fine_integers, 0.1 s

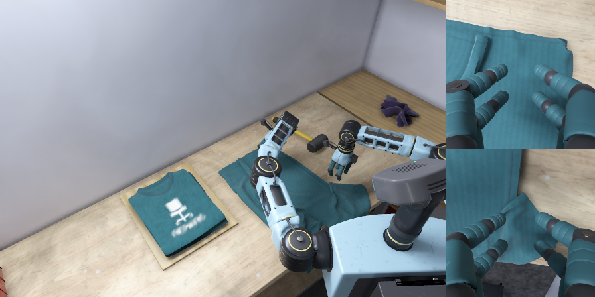R 530 -32 985, 0 0 -100, 71 -70 0, 32, tips 18 -24 131, 19 24 131, -19 24 131, -19 -24 131. L 690 246 984, 29 31 -90, 71 -70 -1, 28, tips 19 22 131, 19 -22 131, -19 -22 131, -19 22 131. Base. Camera -374 402 2049, 71 2 -71, -1 -100 -5
52957,-3239,98454,28936,12163,-70,3184,1841,-2395,13141,1857,2409,13128,-1857,2432,13122,-1857,-2414,13143,68984,24558,98433,-26833,-11140,-5941,2757,1871,2159,13134,1857,-2218,13143,-1857,-2247,13118,-1857,2198,13107,0,0,0

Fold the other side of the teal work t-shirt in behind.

52936,-3220,98478,28921,12158,-69,3204,1841,-2401,13137,1857,2425,13125,-1857,2361,13115,-1857,-2340,13135,68953,24575,98445,-26849,-11159,-5937,2712,1871,2095,13128,1857,-2226,13138,-1857,-2276,13116,-1857,2237,13101,2633,-3168,304
